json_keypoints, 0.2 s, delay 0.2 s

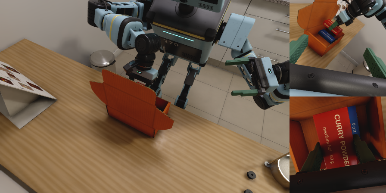R 575 -16 926, 35 0 -94, 0 -100 0, 57. L 444 286 1062, 40 -89 -21, -86 -45 24, 110. Base. Camera 965 204 1474, -56 -27 -78, -47 88 4
{"right": {"points": [533.6, -16.2, 1038.7, 575.5, 22.0, 926.2, 575.2, -54.6, 926.2]}, "left": {"points": [396.0, 392.8, 1087.6, 388.4, 256.9, 1077.8, 500.4, 315.0, 1046.6]}, "base": [0.0, 0.0, 0.000]}

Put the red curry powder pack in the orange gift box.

{"right": {"points": [543.3, 35.9, 1035.6, 585.7, 69.3, 923.3, 585.3, 2.6, 923.1]}, "left": {"points": [395.9, 393.1, 1087.5, 388.2, 257.1, 1077.9, 500.3, 315.2, 1046.7]}, "base": [0.2, -0.1, 0.000]}
